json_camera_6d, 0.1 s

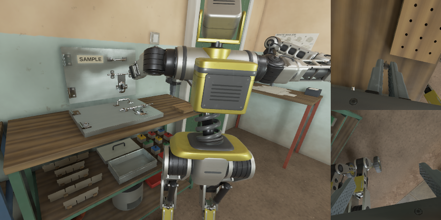R 534 -148 913, -6 93 36, 100 5 4, 110. L 49 -116 1155, -6 92 38, 63 33 -70, 10. Base. Camera 415, 6 -93 -36
{"right": {"position": [0.534, -0.148, 0.913], "rotation": [-0.017, -0.365, 0.931, 0.998, 0.054, 0.039], "gripper": 0.110}, "left": {"position": [0.049, -0.116, 1.155], "rotation": [0.771, -0.197, 0.606, 0.634, 0.326, -0.701], "gripper": 0.010}, "base": [0.000, 0.000, 0.000]}

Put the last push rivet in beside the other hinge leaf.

{"right": {"position": [0.534, -0.149, 0.913], "rotation": [-0.017, -0.366, 0.931, 0.998, 0.052, 0.039], "gripper": 0.110}, "left": {"position": [-0.012, -0.108, 1.131], "rotation": [0.770, -0.190, 0.609, 0.635, 0.320, -0.703], "gripper": 0.000}, "base": [0.000, 0.000, 0.000]}
